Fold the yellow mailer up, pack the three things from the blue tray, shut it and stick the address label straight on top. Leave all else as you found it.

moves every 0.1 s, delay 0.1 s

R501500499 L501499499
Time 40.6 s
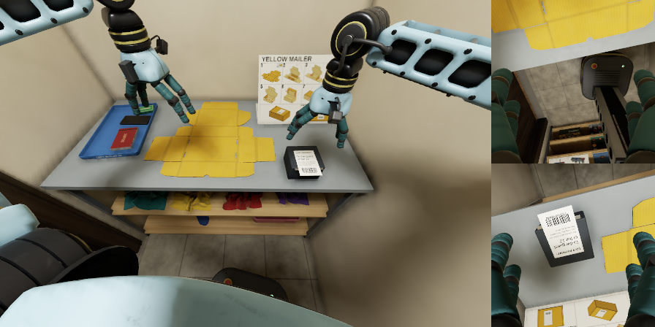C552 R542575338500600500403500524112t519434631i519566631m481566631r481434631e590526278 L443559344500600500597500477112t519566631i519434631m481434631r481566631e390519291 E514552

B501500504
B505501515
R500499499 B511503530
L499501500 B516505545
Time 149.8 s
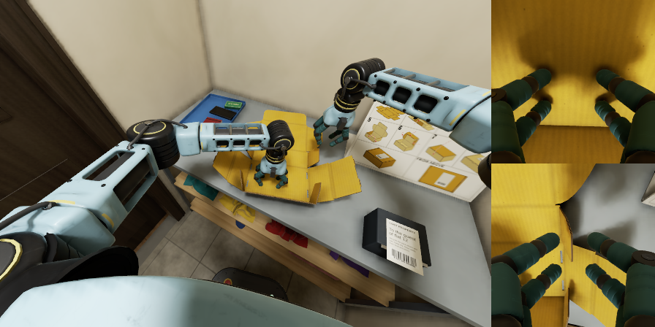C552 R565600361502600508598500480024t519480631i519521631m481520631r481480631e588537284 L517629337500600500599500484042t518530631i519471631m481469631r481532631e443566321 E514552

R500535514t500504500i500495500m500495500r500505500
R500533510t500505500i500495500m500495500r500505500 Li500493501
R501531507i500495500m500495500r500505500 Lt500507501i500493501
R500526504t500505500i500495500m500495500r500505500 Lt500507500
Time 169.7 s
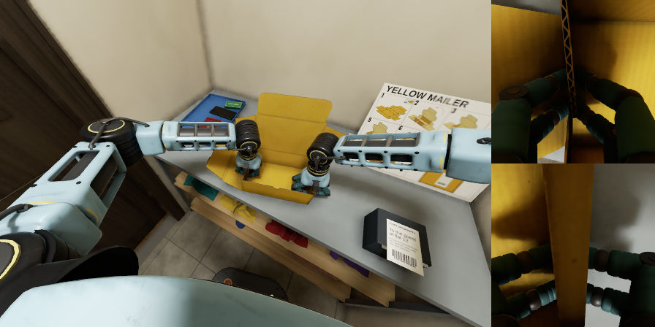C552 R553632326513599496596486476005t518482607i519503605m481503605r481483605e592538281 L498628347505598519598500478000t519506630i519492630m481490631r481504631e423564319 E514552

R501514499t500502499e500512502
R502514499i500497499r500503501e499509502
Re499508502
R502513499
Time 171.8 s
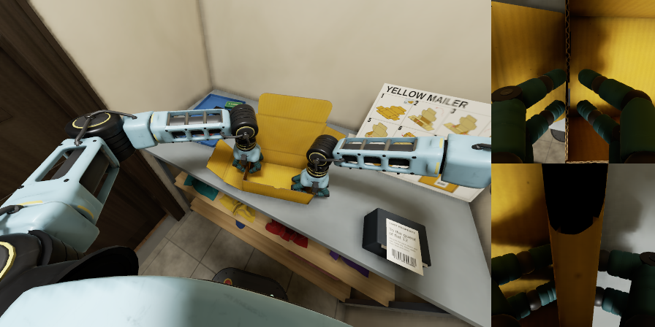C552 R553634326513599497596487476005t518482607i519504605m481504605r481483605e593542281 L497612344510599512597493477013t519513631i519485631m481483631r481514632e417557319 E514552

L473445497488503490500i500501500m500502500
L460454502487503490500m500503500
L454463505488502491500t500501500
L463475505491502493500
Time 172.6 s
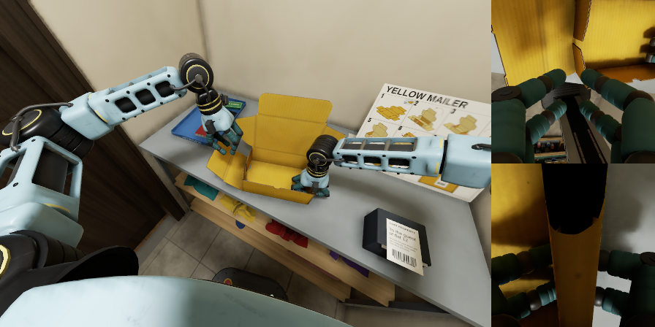C552 R554634326513599497596486476005t518482607i519504605m481504606r481483605e594542281 L482591343526596494593473476013t519515631i519485631m481485631r481514631e402553312 E514552

hold
hold
Lt500507503i500493502m500493502r500508502
Lt500524505i500476505m500476505r500524504
Lt500536503i500459502m500460502r500540502
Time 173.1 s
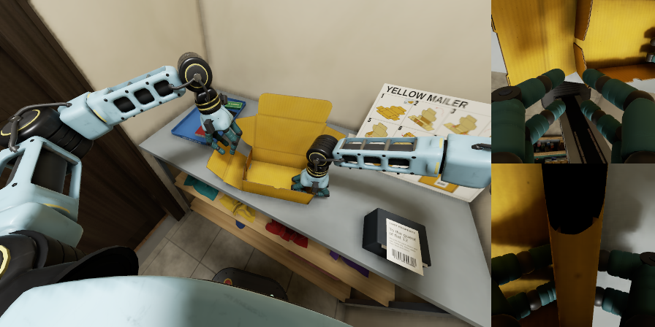C552 R554634326513599497596486476005t518482607i519504605m481504606r481483605e594542281 L482591343526596494594474477030t519524634i519478634m481478634r481523634e402553312 E514552

Lt500541497i500457498m500457498r500543498
Lt500529495i500469495m500469495
Lr500516496
Lm500493498
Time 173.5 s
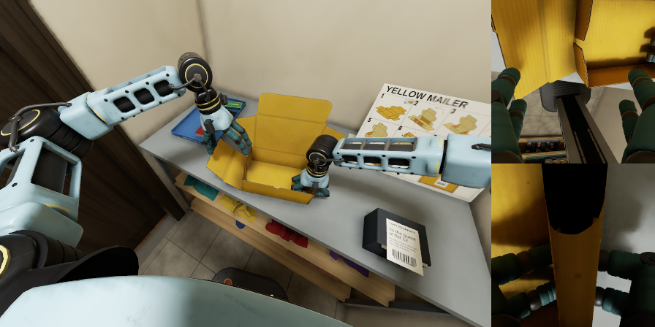C552 R554634326513599497596486476005t518482607i519504605m481504606r481483605e594542281 L482591343526596494594474477109t519564632i519438632m481438632r481562633e402553312 E514552

hold
Lt500494500i500506500m500506500r500495499
L497503502500500499500t500487500i500512500m500512500r500489500
L492505503499500498500t500488500i500512500m500511500r500489500
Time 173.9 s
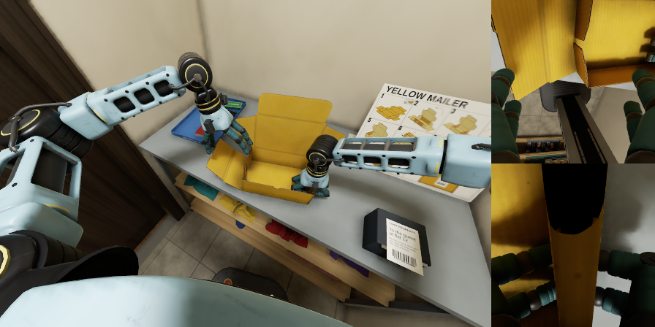C552 R554634326513599497596486476005t518482607i519504605m481504606r481483605e594542281 L481591343526596494594474477103t519559631i519440631m481440632r481560632e402553312 E514552

L488507504499500497500t500489500i500511500m500511500r500489500
L487508504499500497500t500488498i500511500m500511500r500490500
L486509504499500497500t500488493i500511495m500511497r500490497
L486508504499500497500t500486486i500511490m500511492r500489492
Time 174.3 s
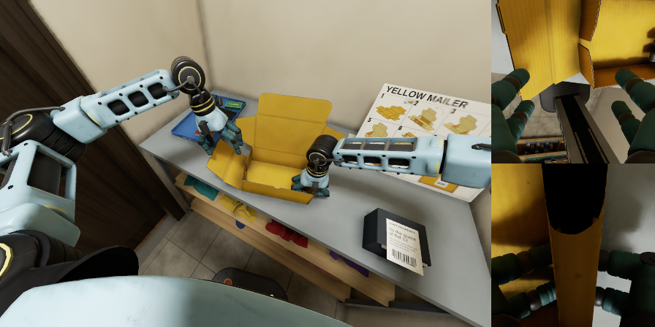C552 R554634326513599497596486476005t518482607i519504605m481504606r481483605e594542281 L477593345529595493593470477073t519543629i519454631m481454631r481547631e398554309 E514552

L486508504499500496500t500485484i500517483m500514485r500487486
L486508504499500496500t500488487i500515485m500515484r500485484
L486509504499500497500t500495494i500511488m500512486r500487486
L486509504499500497500t500498497i500504495m500505494r500495494
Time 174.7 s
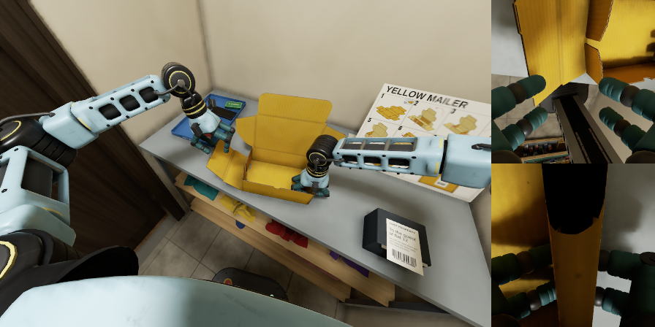C552 R554634326513599497596486476005t518482607i519504605m481504606r481483605e594542281 L473595346532594492591467477041t519528613i519471615m481469617r481532617e395555307 E514552

L486509504499500497500t500499499i500502497m500503496r500497496
L486508504499500496500t500498499i500502499m500502499r500498499
L486508504499500496500t500494498i500508497m500508497r500491497
L486508504t500498499i500502499m500502499r500498499
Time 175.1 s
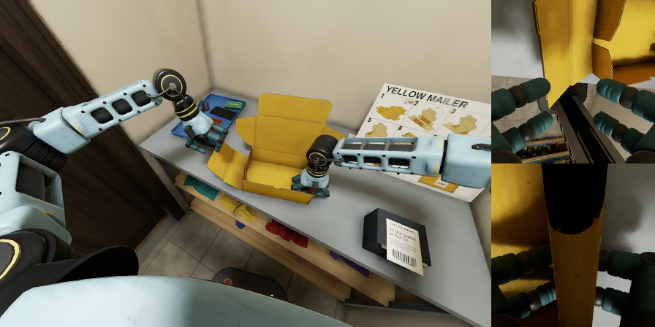C552 R554634326513599497596486476005t518482607i519504605m481504606r481483605e594542281 L469598347536593491590463477036t519526611i519474611m481474612r481527612e392556304 E514552

L486508504499500497500t500502500i500498500m500499499r500501499
L486509504499500497500
L486509504499500496500
L486508504499500496500m500499500
